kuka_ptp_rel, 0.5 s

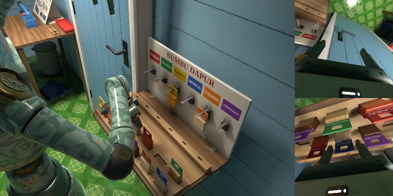R joints 51 44 -63 119 79 -111 100, 442 -191 91, 31 0 -95, 1 100 0, 71. L joints 131 25 -103 79 150 -122 102, 522 164 445, 18 14 -97, -16 98 11, 110. Torso joints 381. Base. Camera 98 -777 780, 44 63 -64, 82 -57 0

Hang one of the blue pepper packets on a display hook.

R: PTP_REL {A1 -3.55, A2 -0.93, A3 -1.03, A4 -3.17, A5 -6.32, A6 4.95, A7 -3.36}
